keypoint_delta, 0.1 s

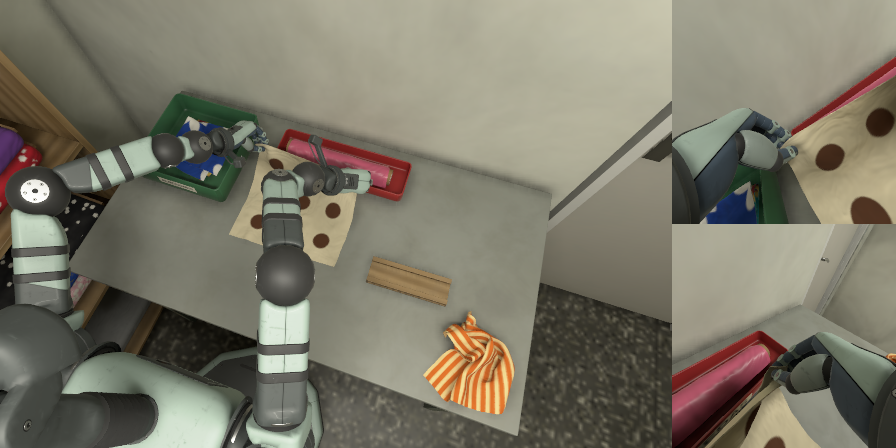R 46 840 507, 6 85 52, 99 -1 -11, 0, tips 12 37 103, 17 46 105, 3 45 104, -11 42 102. L -194 839 596, 39 92 7, -33 22 -92, 0, tips 13 -35 103, 18 -47 105, 3 -48 104, -10 -43 102. Base. Camera 957, -1 91 41, 100 1 0

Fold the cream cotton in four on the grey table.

R494497489504502495504502494t503511495i499491497m500499499r500500500 L498497488494502496495503496t501489495i499508496m500503499r500500500 B500500500
